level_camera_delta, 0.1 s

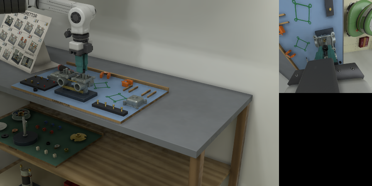R -230 563 1564, 0 100 0, -54 0 -84, 18. Base. Camera 705, 1 39 92, 100 -2 0

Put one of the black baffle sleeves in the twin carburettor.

R500506500500500500496 B500500500
